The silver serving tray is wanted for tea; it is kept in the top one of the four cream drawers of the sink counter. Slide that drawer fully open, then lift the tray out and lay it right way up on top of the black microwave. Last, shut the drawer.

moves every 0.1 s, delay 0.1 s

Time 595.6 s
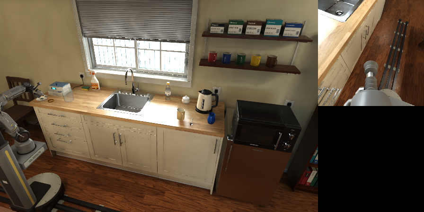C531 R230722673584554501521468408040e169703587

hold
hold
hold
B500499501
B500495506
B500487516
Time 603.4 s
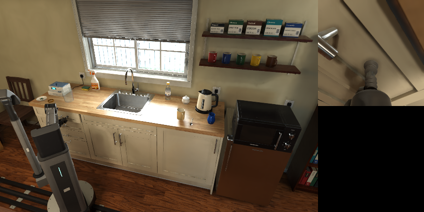C531 R235814724527500596542410488000e247738643

R487500457
R485500452
R484500449
R484501448
R484501449
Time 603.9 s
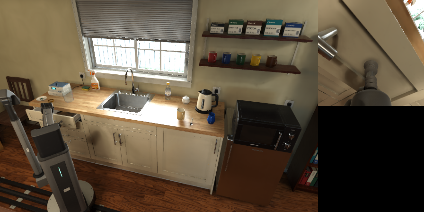C531 R228814700527500596542410488000e242733637

R484501449
R484501449
R484501449e474498482
R484501449e465496471
R484501448e461495463
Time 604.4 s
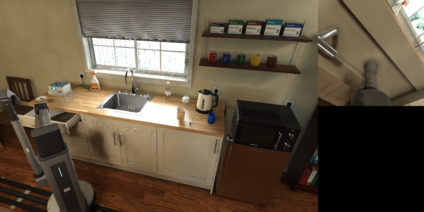C531 R220814672528500596542410488000e232731631

R484501448e462496459
R484501448e465497455
R484501448e470498454
R485501450e475499456
R486501454e481500462
